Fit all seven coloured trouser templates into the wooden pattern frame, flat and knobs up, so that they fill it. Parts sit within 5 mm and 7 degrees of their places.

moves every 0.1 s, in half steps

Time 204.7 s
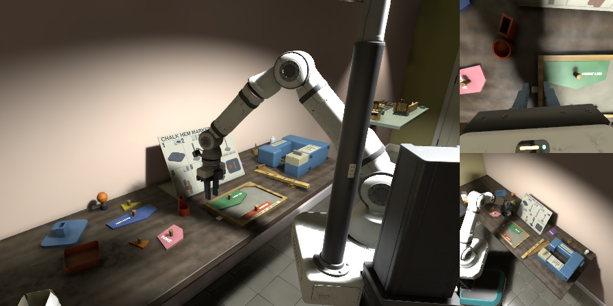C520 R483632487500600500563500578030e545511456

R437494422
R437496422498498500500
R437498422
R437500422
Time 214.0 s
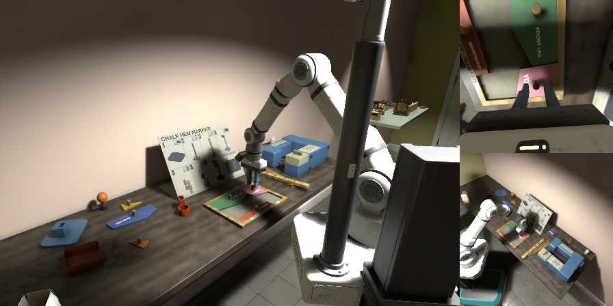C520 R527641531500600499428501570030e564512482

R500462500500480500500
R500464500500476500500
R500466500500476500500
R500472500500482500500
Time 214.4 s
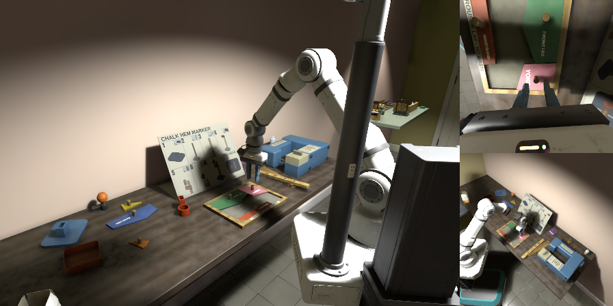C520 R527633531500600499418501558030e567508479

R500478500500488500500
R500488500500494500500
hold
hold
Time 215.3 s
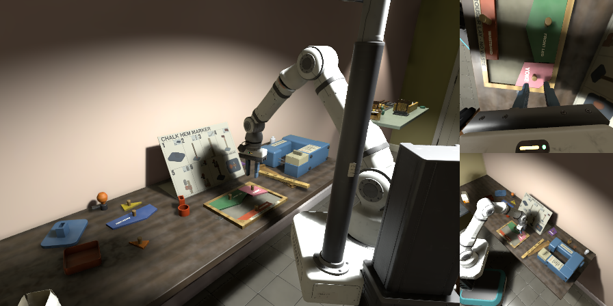C520 R525630531500600499414501551030e567507479

R496500498 B526502570
B531503584
B534504593
R500500498500498500500 B535506599
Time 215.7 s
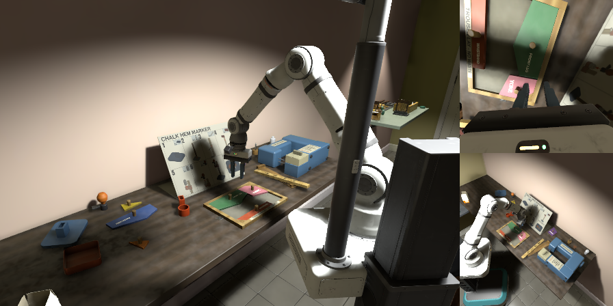C520 R510630529500600499408501540030e557507482

R498500498 B536508599
B533508593
B528509579
R504496500 B524514553
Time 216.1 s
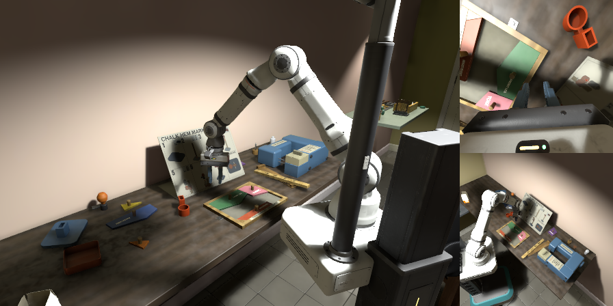C520 R485630513500600500401501513030e544507482

B516514531
R502500502 B507514511
R506496500500502500500
hold
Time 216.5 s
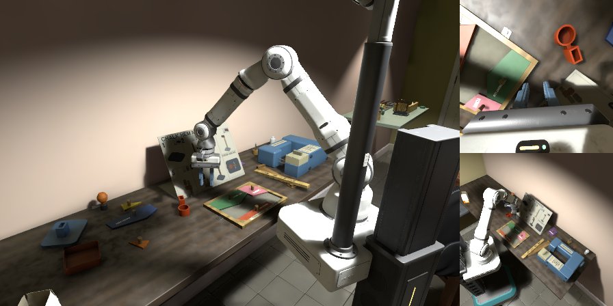C520 R478630510501600499400501506030e539507483

hold
hold
hold
hold
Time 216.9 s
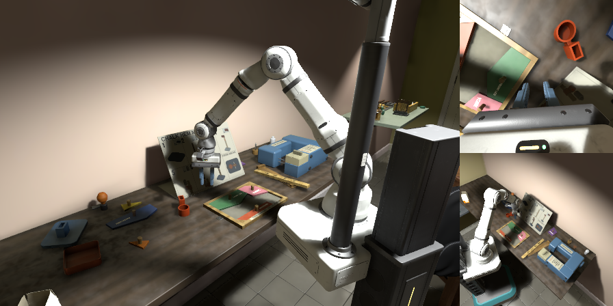C520 R479630512501600499400501507030e539507484

hold
R492494498500496500500 B500500500
R483488491500490500500
R459488481500482500500
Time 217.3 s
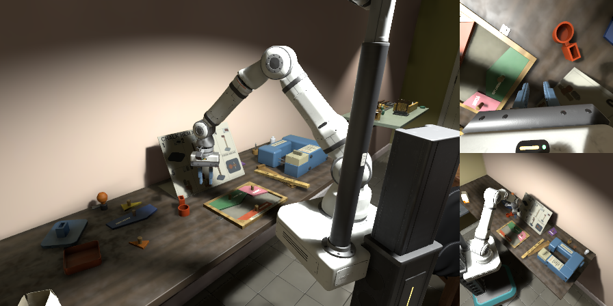C520 R477629512501600499400501504030e539507484

R440492468500476500500
R417496455500472500500
R403502452500470500500
R395504450500468500500
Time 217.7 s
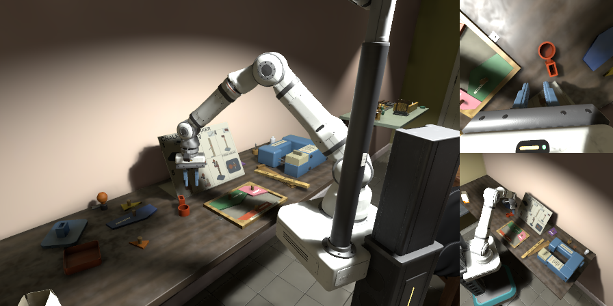C520 R461628503502600499401502485030e531513479

R393506445500468502500
R393508447500468502500
R395510448500470502500
R395512448500470502500
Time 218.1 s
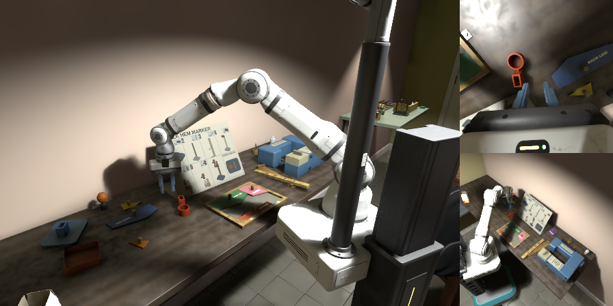C520 R439630492501600500407501463030e518526474

R397514448500470502500
R405518454500468502500
R416520459500468500500
R434522468500470502500
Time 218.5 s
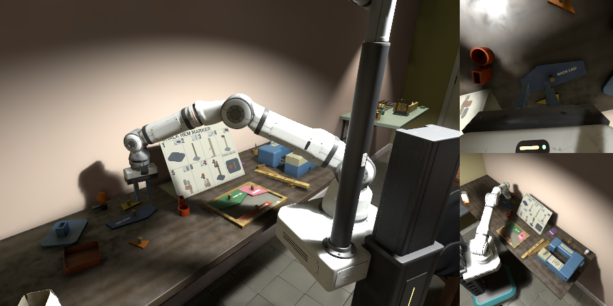C520 R419634483501600500418501443030e506546470

R451522475500474502500
R473520488500480502500
R486516495500486500500
R496508498
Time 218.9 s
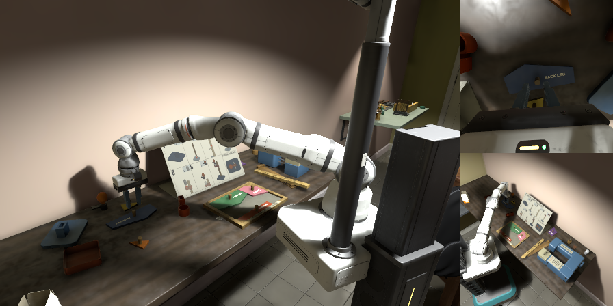C520 R413638479501600500427501432030e502558468

hold
R500498500500500502500
hold
hold
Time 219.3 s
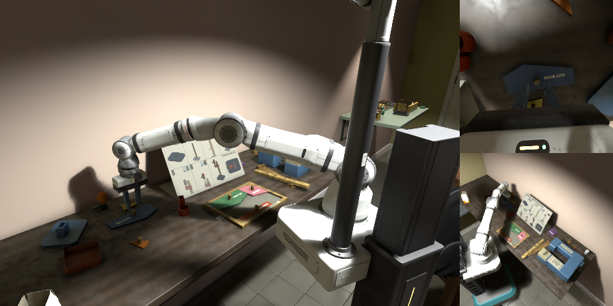C520 R412638479501600500428500431030e502558468

R500510500
R498520500
R498530502
R498532502
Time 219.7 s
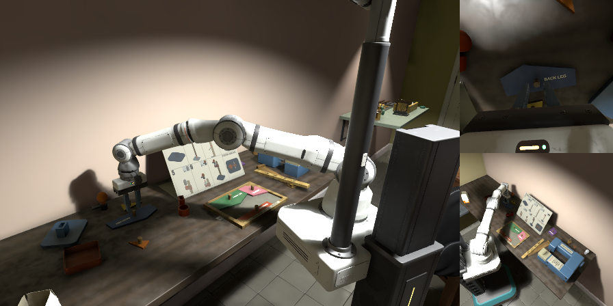C520 R412642479501600500428500431030e501560468

R500530500
R500526500
R500516500
R500510500
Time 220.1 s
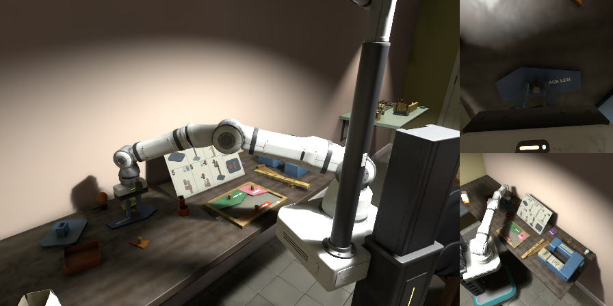C520 R412647480501600500428500431030e501563468

hold
hold
R500498500498500500493
hold
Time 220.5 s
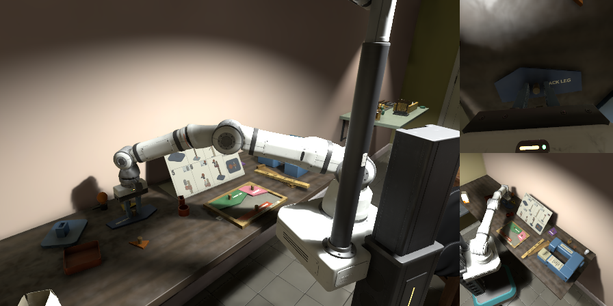C520 R412648479501600500428500431030e501564468

R500500500
hold
R500500500500500500493
hold
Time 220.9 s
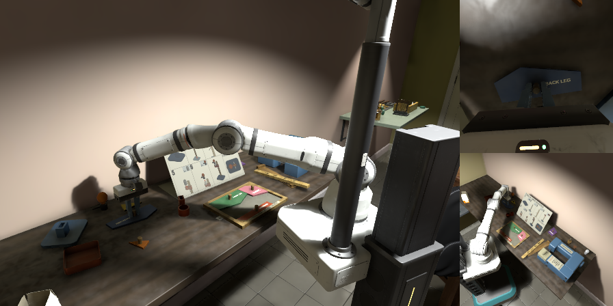C520 R412648479501600499428500431016e501564469

R500500500500500500494
hold
R500500498500500500495
hold
R500500500500500500495
R502500500500500500504
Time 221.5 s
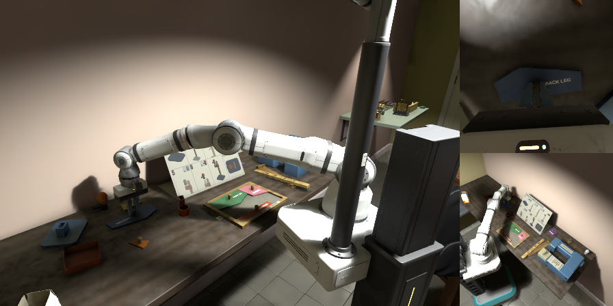C520 R412648479501600499428500431013e500564468

hold
hold
hold
hold
R500490500
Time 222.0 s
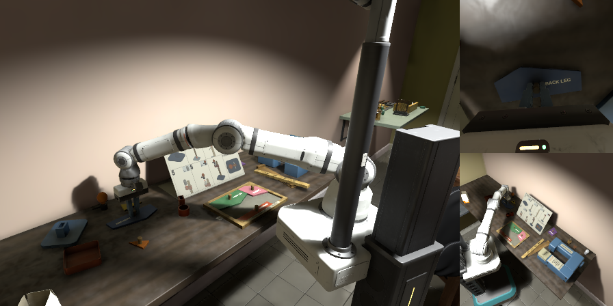C520 R412648479501600499428500431013e501564469

R500478500
R504462500500502500500
R508454500500506500500
R514450503500518500500
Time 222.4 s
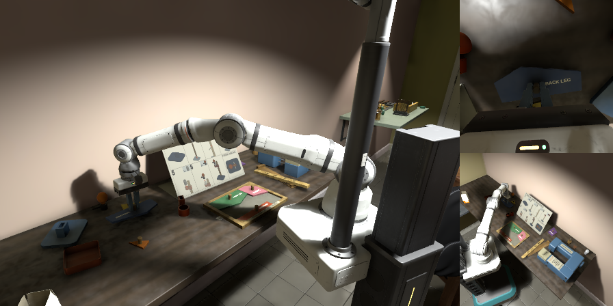C520 R413640480501600499426500433013e502559468

R520452503500528500500
R526456504500534500500
R532460504500536500500
R538468506500538498500
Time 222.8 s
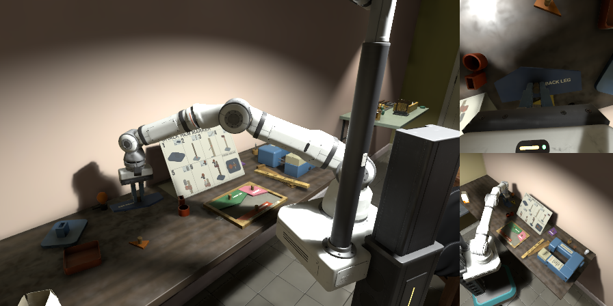C520 R419631480500600499412500453013e506546469

R542472507500540498500
R544476507500540500500
R546478507500540500500
R548482509500540500500
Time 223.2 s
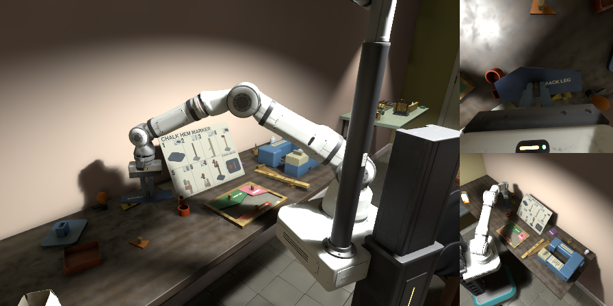C520 R428627482500600499402500481013e512534469

R550488509500540500500
R550490507500540500500
R550490505500540500500
R548492507500540500500
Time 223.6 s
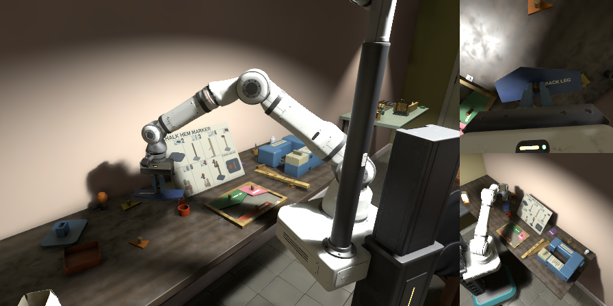C520 R438625483500600499400500510013e519524470

R550496509500538500500
R550498509500538500500
R550498507500540500500
R550498507500540498500
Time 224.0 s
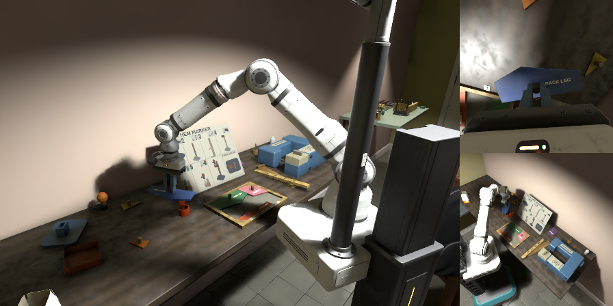C520 R448624485499600500407499537013e525516470

R550500507500540498500
R550502507500540500500
R552502507500540500500
R550502507500538500500
